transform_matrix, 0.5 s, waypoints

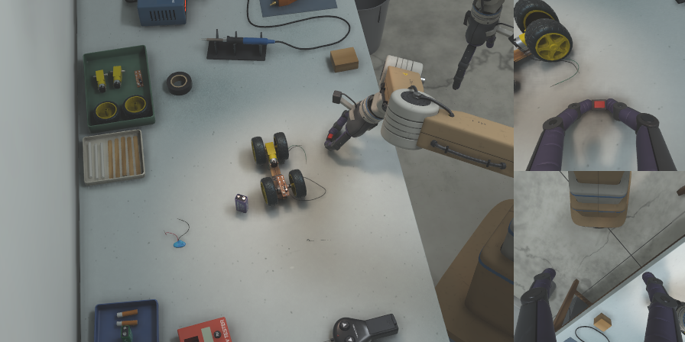R 346 16 183, 0 0 -100, 0 100 0, 126, tips 0 -74 146, 0 74 147. L 552 261 16, 53 18 -83, 32 -95 0, 17, tips 0 17 146, 0 -17 147. Camera -103 1282 1617, 38 -43 -82, -79 -61 -4
right matrix: -1.000 -0.001 -0.002 0.346 -0.001 1.000 -0.002 0.016 0.002 -0.002 -1.000 0.183; gripper: 0.126; thumb: 0.000 -0.074 0.146; index: 0.000 0.074 0.147
left matrix: 0.785 0.322 0.529 0.552 0.266 -0.947 0.181 0.261 0.559 -0.001 -0.829 0.016; gripper: 0.017; thumb: 0.000 0.017 0.146; index: 0.000 -0.017 0.147

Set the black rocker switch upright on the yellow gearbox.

right matrix: -1.000 -0.001 -0.001 0.346 -0.001 1.000 -0.001 0.015 0.001 -0.001 -1.000 0.182
left matrix: 0.785 0.322 0.529 0.553 0.266 -0.947 0.181 0.262 0.559 -0.001 -0.829 0.026; gripper: 0.000; thumb: 0.000 0.003 0.140; index: 0.000 0.002 0.139
